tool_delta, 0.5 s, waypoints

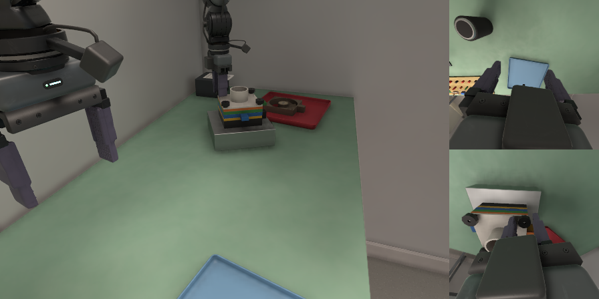R -21 305 933, 0 100 0, -39 0 92, 36. L -186 185 280, 0 100 0, 53 0 84, 94. Base. Camera 453, -1 50 87, 100 2 0

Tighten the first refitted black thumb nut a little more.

R500500501500501500464 B500500500
